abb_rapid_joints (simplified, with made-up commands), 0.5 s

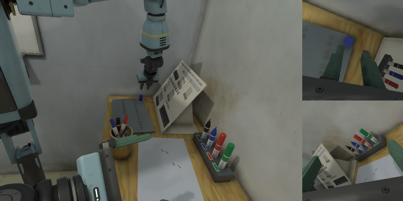R joints 61 -14 -73 58 120 -20 140, 420 332 244, 7 99 -10, 75 -12 -65, 110. L joints 19 108 -102 98 87 -21 -20, -124 689 112, -47 15 -87, 31 95 0, 29. Torso joints 490. Base. Camera 563 194 503, -68 55 -49, 58 81 11
T_ROB_R: MoveAbsJ [61.0,-13.5,-73.3,58.2,120.1,-19.9,139.8], v10, fine, tool0;
T_ROB_R: g_MoveTo 110.0;
T_ROB_L: MoveAbsJ [19.5,108.4,-102.5,98.3,86.6,-21.1,-19.8], v10, fine, tool0;
T_ROB_L: g_MoveTo 28.9;
Set_torso [489.8];
Set_base [0.0,0.0,0.0];

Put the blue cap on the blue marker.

T_ROB_R: MoveAbsJ [61.0,-13.5,-73.3,58.3,120.1,-19.8,139.8], v10, fine, tool0;
T_ROB_L: MoveAbsJ [20.2,99.9,-108.6,89.1,99.9,-16.9,-26.4], v150, fine, tool0;
Set_base [0.1,-0.2,0.0];
